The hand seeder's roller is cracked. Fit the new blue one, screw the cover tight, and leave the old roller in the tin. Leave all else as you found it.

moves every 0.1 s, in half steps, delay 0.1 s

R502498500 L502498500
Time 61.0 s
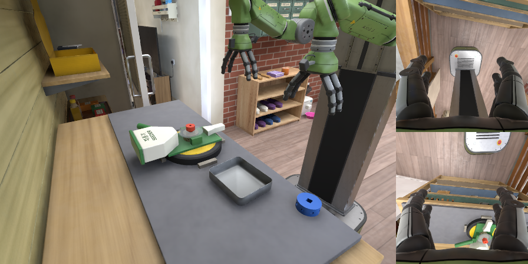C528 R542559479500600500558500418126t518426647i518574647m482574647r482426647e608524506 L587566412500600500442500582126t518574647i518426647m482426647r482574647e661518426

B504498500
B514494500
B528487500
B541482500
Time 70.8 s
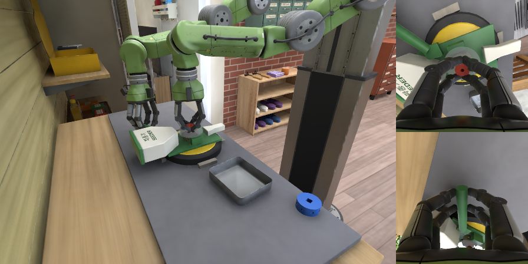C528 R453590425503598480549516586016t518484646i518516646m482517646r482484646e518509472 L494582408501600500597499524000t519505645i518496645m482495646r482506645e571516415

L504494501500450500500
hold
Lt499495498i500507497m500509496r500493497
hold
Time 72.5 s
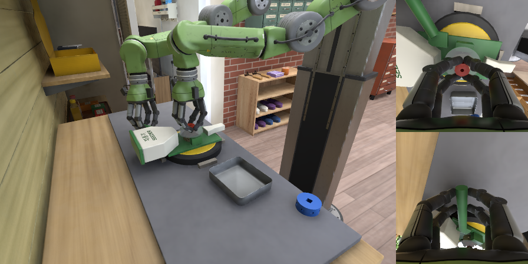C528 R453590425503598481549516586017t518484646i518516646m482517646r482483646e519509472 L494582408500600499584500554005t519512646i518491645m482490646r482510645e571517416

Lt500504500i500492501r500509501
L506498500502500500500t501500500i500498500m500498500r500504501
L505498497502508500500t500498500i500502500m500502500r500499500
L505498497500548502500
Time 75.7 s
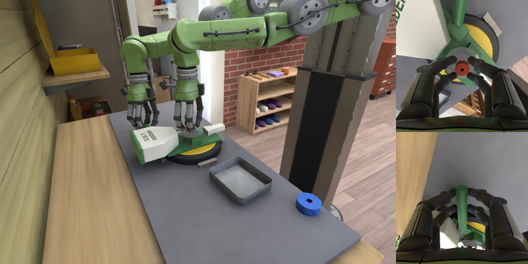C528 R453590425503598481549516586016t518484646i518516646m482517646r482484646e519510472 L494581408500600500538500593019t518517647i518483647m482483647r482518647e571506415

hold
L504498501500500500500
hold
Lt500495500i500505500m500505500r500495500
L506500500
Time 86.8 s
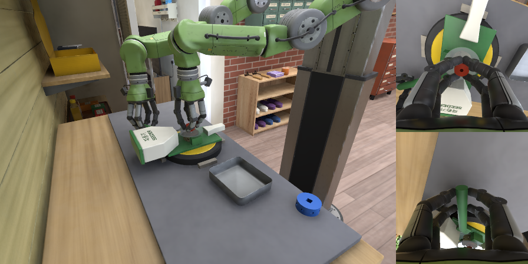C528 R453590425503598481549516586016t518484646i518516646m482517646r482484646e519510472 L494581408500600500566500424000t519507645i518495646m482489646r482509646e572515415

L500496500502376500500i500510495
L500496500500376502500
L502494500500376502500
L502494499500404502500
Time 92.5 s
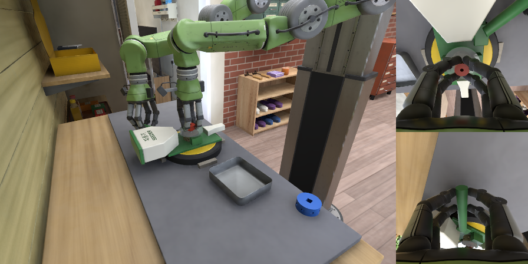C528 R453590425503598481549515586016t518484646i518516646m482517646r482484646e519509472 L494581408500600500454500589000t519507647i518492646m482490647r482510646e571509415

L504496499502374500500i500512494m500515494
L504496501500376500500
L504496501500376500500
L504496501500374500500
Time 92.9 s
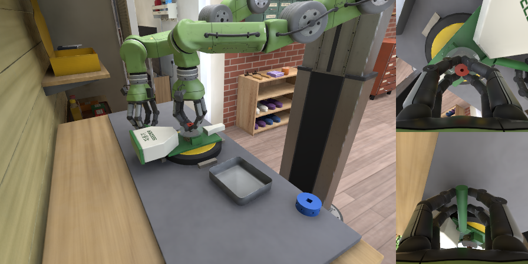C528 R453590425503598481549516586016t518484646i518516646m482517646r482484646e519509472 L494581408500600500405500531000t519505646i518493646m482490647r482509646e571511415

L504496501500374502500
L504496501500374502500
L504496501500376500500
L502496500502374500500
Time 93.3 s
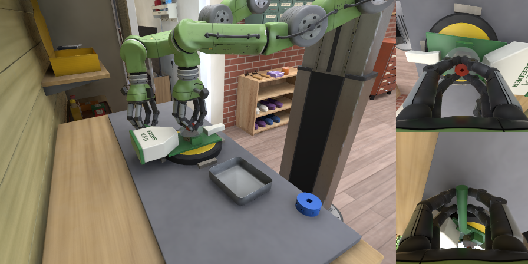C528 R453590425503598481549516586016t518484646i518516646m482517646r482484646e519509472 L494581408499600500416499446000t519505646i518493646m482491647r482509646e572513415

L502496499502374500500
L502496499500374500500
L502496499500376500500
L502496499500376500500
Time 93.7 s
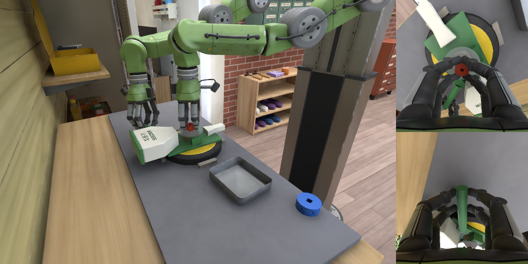C528 R453590425503598480549516586016t518484646i518516646m482517646r482484646e518509472 L494581408500600500489500401000t519505646i518493646m482491647r482508646e572514415

L504496499500374500500
L504496499500374500500
L504496499500374500500
L504496499502376500500
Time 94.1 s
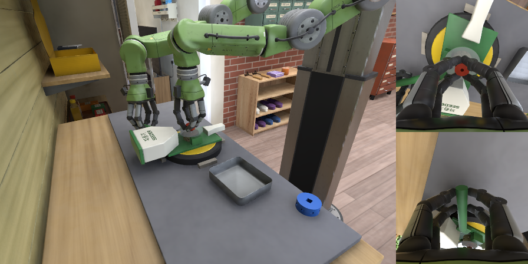C528 R453590425503598480549515586016t518484646i518516646m482517646r482484646e519509472 L494581408500600500578500437000t519505646i518493646m482491647r482508646e572515415

L504496499501374502500
L504496499500374500500
L504496499500376500500
L504496499500384500500
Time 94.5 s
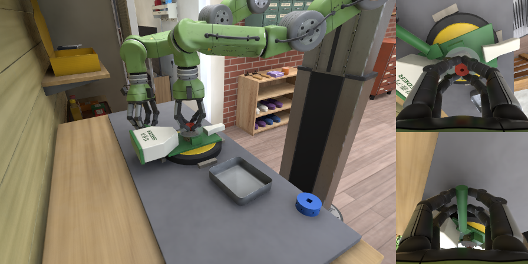C528 R453590425503598481549516586016t518484646i518516646m482517646r482484646e519509472 L494581408500600500600500509000t519505646i518493646m482491647r482508646e572516415

L504494499502424500500e497506497
Re495494497 L504496499502468500500
hold
Lt499495498i500507497m500510496r500492496
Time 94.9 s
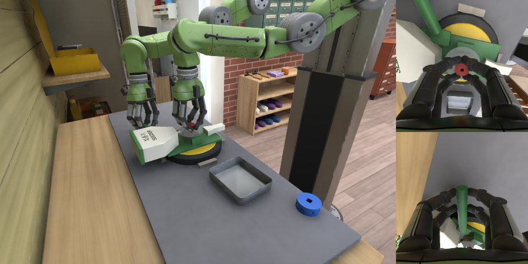C528 R453590425503598481549515586016t518484646i518516646m482517646r482484646e519510472 L494581408500600500579500561000t519505646i518493646m482491647r482509646e572517415

Li500508497r500491496
Lt499499499i500504498m500506497r500495497
Lt499506500i500496500m500498499r500503499
L504494499t499511500i500491500m500493499r500508500
L506494500498508500500t499512501i500490501m500492500r500508501
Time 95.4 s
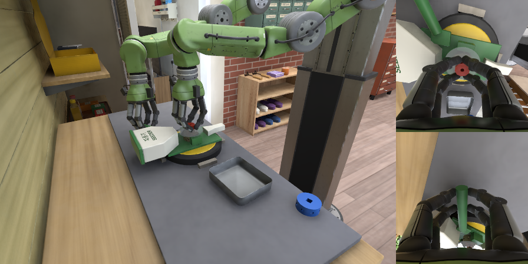C528 R453590425503598481549515586016t518484646i518516646m482517646r482484646e519509472 L494581408500600500579500561000t519507646i518491646m482489646r482511646e572517415

L506496500498550500500t499511501i500491501m500493501r500507501
L506498501500594500500t500505500i500496500r500503500
L504498501500620500500t500501500i500499500m500499500
L502498499500624500500t500498500r500499500
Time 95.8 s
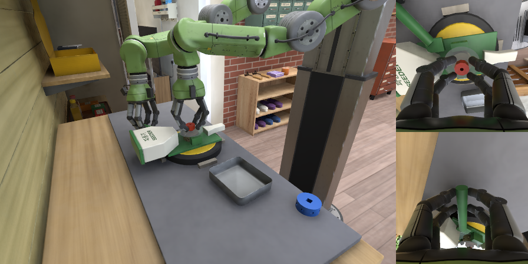C528 R453590425503598480549516586016t518484646i518516646m482517646r482484646e518509472 L494580408500600500598500522021t518519646i518482647m482482647r482518647e572516415

L504498499500626500500
L504498499500624500500
L504496501500626500500e498500500
L504498501500626500500
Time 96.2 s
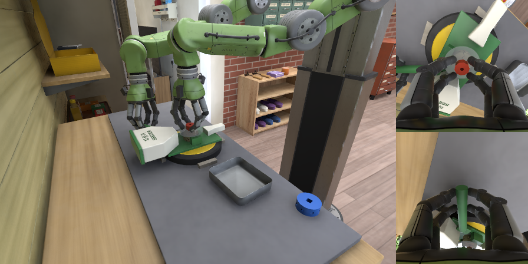C528 R453590425503598481549516586016t518484646i518516646m482517646r482484646e518509472 L494581408500600500578500438019t518517646i518482647m482482646r482517647e572516415

L504498501500624500500
R504494501 L504496499500624500500
L504498499498626500500
L504498499500626502500
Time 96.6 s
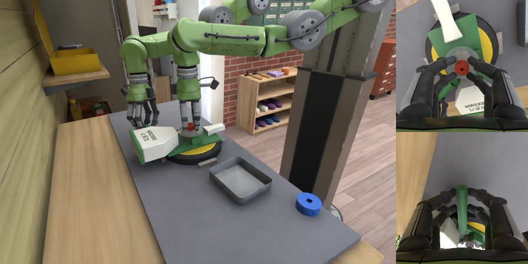C528 R453590425503598481549515586016t518484646i518516646m482517646r482484646e519510472 L494580408500600500502500400019t518517646i518482647m482482646r482517647e572516415

L506498501500626500500
L504496499500626500500
L502496499498626500500
L504498499498624500500
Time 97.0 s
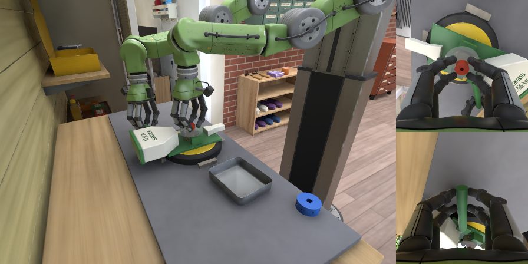C528 R453590425503598481549516586016t518484646i518516646m482517646r482484646e519510472 L494580408500600500423500436019t518517646i518482647m482482646r482517647e572515415

L504498501500624500500
L506498501500624500500
L504498499500626500500
L504498499500626500500
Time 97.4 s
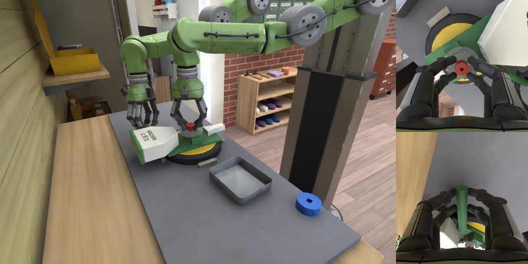C528 R453590425503598480549516586016t518484646i518516646m482517646r482484646e519510472 L494580408500600500400500508019t518517646i518482647m482482646r482517647e571513415

L504496499500626502500
L504498501500626502500
L504498501500624500500
L504496499500624500500
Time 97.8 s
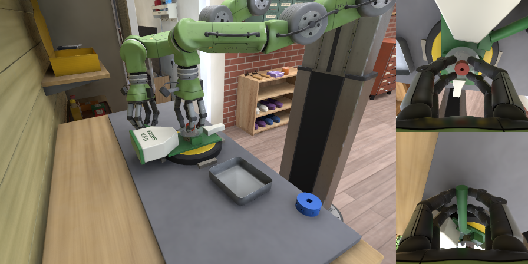C528 R453590425503598481549516586016t518484646i518516646m482517646r482484646e519510472 L494581408500600500453500588019t518517646i518482647m482482646r482517647e572512415

L504496499500626500500
L504498499500618500500
L504498501500576500500
L504498499500530500500
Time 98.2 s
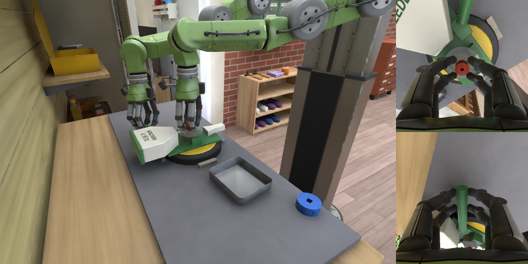C528 R453590425503598481549516586016t518484646i518516646m482517646r482484646e519510472 L494580408500600500534500594019t518517646i518482647m482482646r482517647e571509415

hold
hold
L506498501t500498500i500503500m500502500r500497500
Lt500495500i500505500m500505500r500495500
L504500501i500505500r500495500
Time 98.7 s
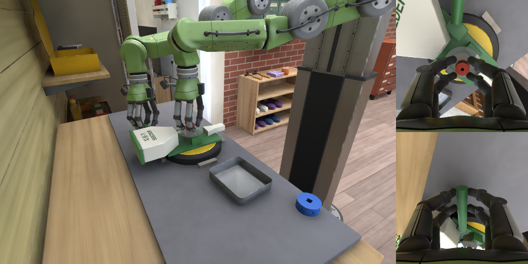C528 R453590425503598481549515586016t518484646i518516646m482517646r482484646e519510472 L494580408500600500539500592018t518517646i518483647m482483646r482517647e571509415

Lt500495500i500505500m500505500r500495500
L504500501t500495500i500505500m500505500r500495500
L504498501500490500500t500495500i500505500m500505500r500494500
L504498501500450500500t500495500i500505500m500501500r500500499
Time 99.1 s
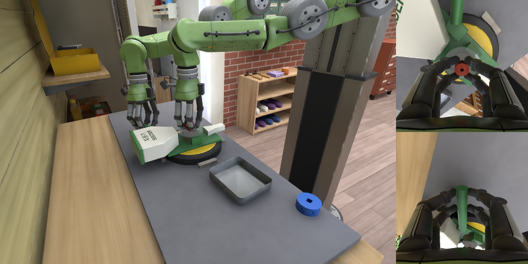C528 R453590425503598480549516586016t518484646i518516646m482517646r482484646e519510472 L494581408500600500539500592006t518511647i518489647m482488647r482512647e571509415

L504498499500406500500t500498499i500503498m500504498r500496498
L504498499500382502500t500495497i500507496m500509496r500492496
L504498499500376502500t500492496i500512494m500514494r500487495
Ri500486494 L504496501500374500500t500491496i500512495m500514494r500487495
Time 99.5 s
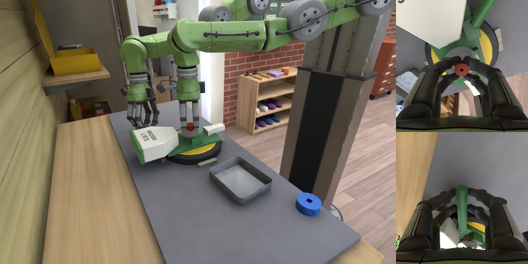C528 R453590425503598480549515586016t518484646i518516646m482517646r482484646e519510472 L494581408500600500485500599002t518509647i518491646m482489647r482510646e571511415

L504496501502374500500m500514494
L504496501500376502500i500512495r500487494
L504496501500374502500
L504496501500374500500t499493497
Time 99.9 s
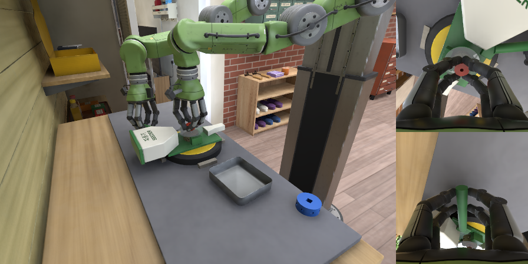C528 R453590425503598481549515586016t518484646i518516646m482517646r482484646e519510472 L494581408500600500414500551000t519507646i518493646m482490646r482507646e572513415

L504496501502376500500
L504494501500376500500
L504494501500374500500
L504496501500374502500
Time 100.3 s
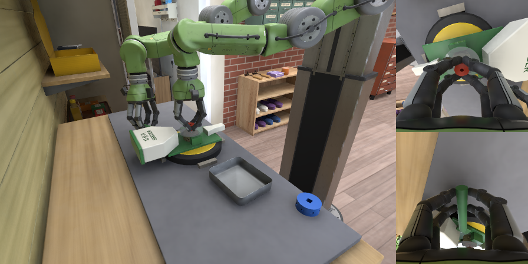C528 R453590425503598481549515586016t518484646i518516646m482517646r482484646e519510472 L494581408500600500403500476000t519507646i518493645m482491646r482506646e572514415

L504496501500374502500
L504494501502376500500
L504494501502376500500
L504496501502374500500
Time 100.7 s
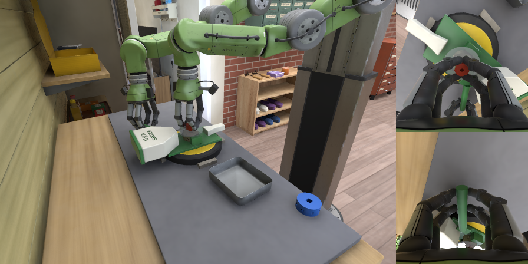C528 R453590425503598480549516586016t518484646i518516646m482517646r482484646e519510472 L494581408500600500467500405000t519507646i518494645m482492646r482507646e572516416

L504496501500374502500
L504494501500374502500
L504496501500374500500
L504496499502376500500
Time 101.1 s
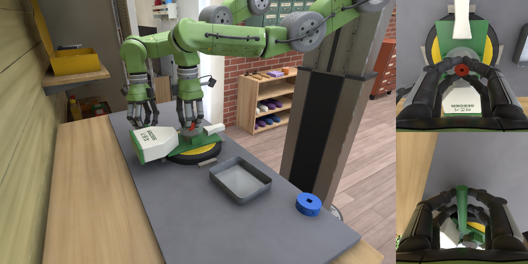C528 R453590425503598480549516586016t518484646i518516646m482517646r482484646e519510472 L494581409499600499553500415000t519507646i518494645m482492646r482507646e572517416

L504496499502374500500
L504496499502374500500
L504494499500376500500
L504494499500376500500
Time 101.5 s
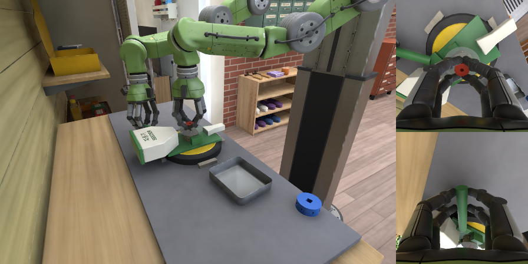C528 R453590425503598480549516586016t518484646i518516646m482517646r482484646e519510472 L494580409500600500599500487000t519507646i518494645m482492646r482507646e572517415

L504494501500384502500
L504496501500424502500
L506496500500470500500
L504496499
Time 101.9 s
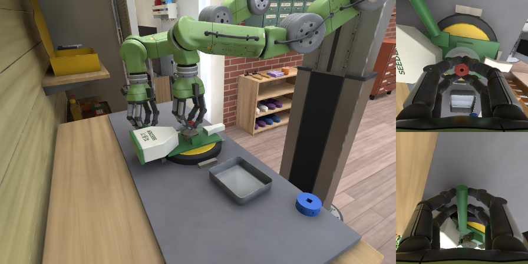C528 R453590425503598480549516586016t518484646i518516646m482517646r482484646e519510472 L494580409500600500583501556000t519507646i518494645m482492646r482507646e572518416

L504498499500500500500t500495498i500507497m500508497r500492497
hold
hold
L504484501t499495498
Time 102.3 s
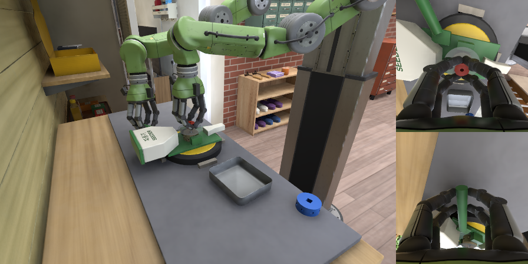C528 R453590425503598480549516586016t518484646i518516646m482517646r482484646e519510472 L494580408500600499579500561000t519507646i518493646m482491646r482507646e572517416

L505468497500502500500
L510452486500510500500
L521448466500524500500
L536464431500542500500t499495498i500508497m500508497r500491496
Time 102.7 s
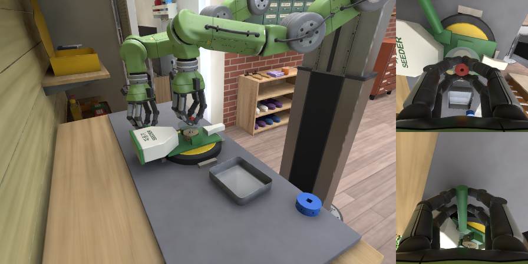C528 R453590425503598480549516586016t518484646i518516646m482517646r482484646e519510472 L494574408500600500581500559000t519506646i518494646m482493646r482507646e572517415

L551490397500558500500t499494497i500510496m500510496r500489495
L559506381500568498500t499493497i500511495m500511495r500488495
L563508376500572498500i500512495m500512495r500487494
L563508376500572500500
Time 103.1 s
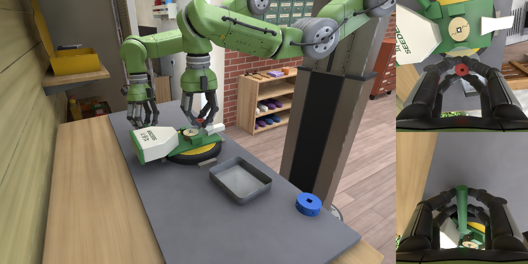C528 R453590425503598480549516586016t518484646i518516646m482517646r482484646e519510472 L503571390499600500597501525000t519506646i518494646m482493646r482507646e578521408

L562506378498572500500
L562506378498572500500t499493497
L562508378498572500500
L560508377498572500500
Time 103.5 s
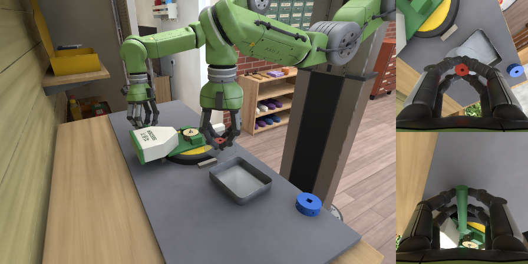C528 R453590425503598480549516586016t518484646i518516646m482517646r482484646e519510472 L515573365499600500597501475000t519505646i518494646m482493646r482507646e585522398

L560510379498572500500
L556524386498570500500
L553542396498566500500
L544566416498548500500
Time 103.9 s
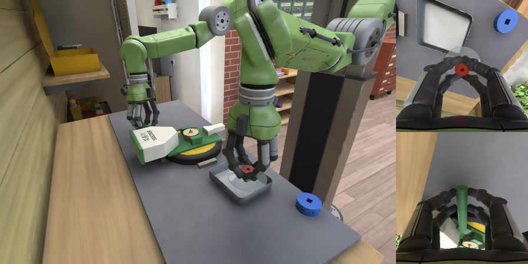C528 R453590425503598481549516586016t518484646i518516646m482517646r482484646e519510472 L527576340499600501572501431000t519505646i518494646m482493646r482507646e590520387

L532580438498528500500
L522578464
L511560482
L505542495
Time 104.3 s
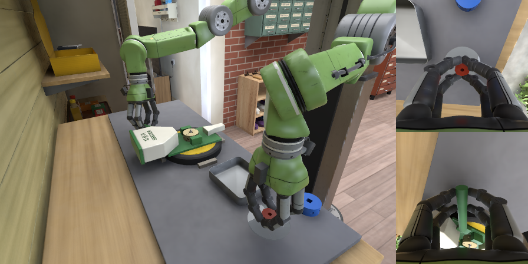C528 R453590425503598481549515586016t518484646i518516646m482517646r482484646e519510472 L534591326500600501554501416000t519505646i518494646m482493646r482507646e590518379

L504526501
L503512505500500502500
Lt499494497i500510495m500510495r500489495
Lt499493497i500511495m500511495r500487495
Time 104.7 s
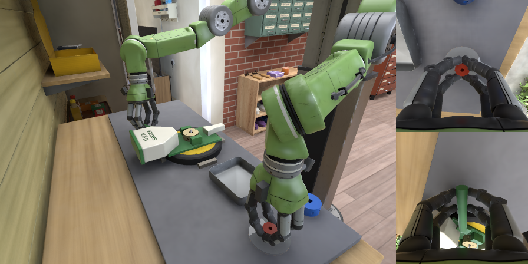C528 R453590425503598480549516586016t518484646i518516646m482517646r482484646e519510472 L535597325500600500554500416000t519505646i518494646m482493646r482507646e590518378

Lm500512495
Lm500511495r500487494
L503506503t499500499i500503498m500503498r500495497
L503508503t499514501i500488501m500489501r500511500
Lt499521501i500478501m500479501r500521501
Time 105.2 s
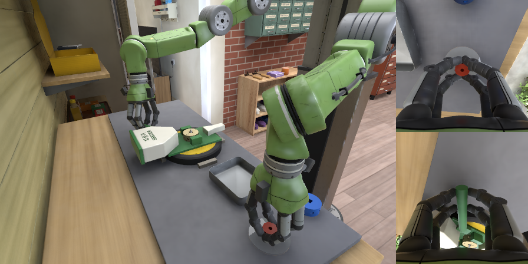C528 R453590425503598480549516586016t518484646i518516646m482517646r482484646e519510472 L535597325500600500554501416000t519506646i518494646m482493646r482507646e590518378

Lt499523501i500476501m500477501r500523501
Lt500515500i500481500m500482500r500519500
Lt500511500i500488500m500489500r500514500
Lm500493500r500510500
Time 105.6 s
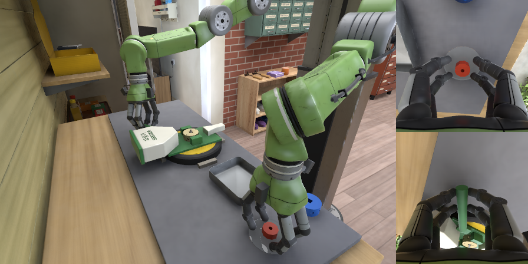C528 R453590425503598481549515586016t518484646i518516646m482517646r482484646e519510472 L535598325500600500554501416042t518529646i518471646m482471646r482528646e589518377

Lt500503500i500498500m500498500r500503500
L503490505t500494499i500507499m500507499r500493499
L503474505500502500500t500489499i500513498m500513498r500485498
L501446502500506502500t500489498i500515497m500515497r500484497
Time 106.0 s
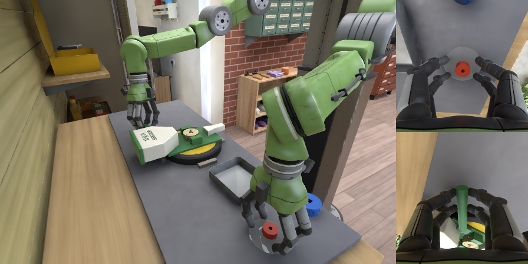C528 R453590425503598481549515586016t518484646i518517646m482517646r482484646e519510472 L535597325500600501554501416043t518530646i518471646m482471646r482529645e590518378

L502424507500514500500t500492499i500511498m500511498r500488498
L494408525498532500500t500506501i500492502m500492502r500508502
L481408549498552501500t500508502i500489503r500511503
L468436578498562501500
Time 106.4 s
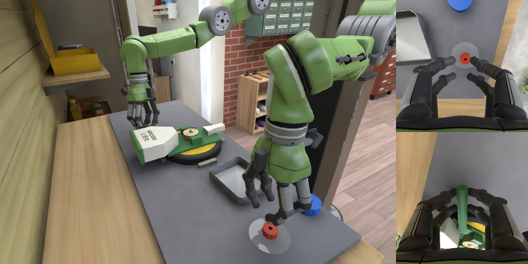C528 R453590425503598481549515586016t518484646i518517646m482517646r482484646e519510472 L533582328499600499540500408031t518525645i518478645m482478645r482522645e592519381

L456466600500564502500
L451488611500564500500
L450496613498566501500
L451500611498564501500
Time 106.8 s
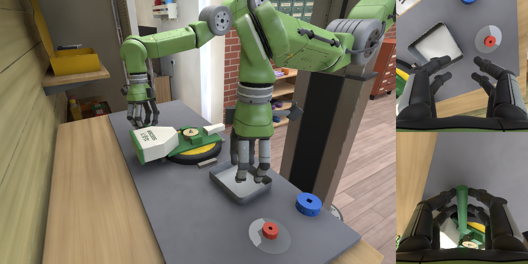C528 R453590425503598481549515586016t518484646i518517646m482517646r482484646e519510472 L524575348497600498495498400042t518529646i518471646m482471646r482528646e590521390

L451500609498564501500
L451500609496564501500
L453500610495564503500
L453500612497564503500
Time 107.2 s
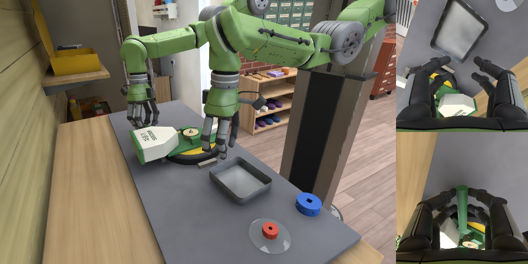C528 R453590425503598481549515586016t518484646i518517646m482517646r482484646e519510472 L513576370495600497451495413042t518529646i518471646m482471646r482528646e588522400

L453500612498562501500
L453500610496562501500
L452500606495558503500
L459500597498540501500
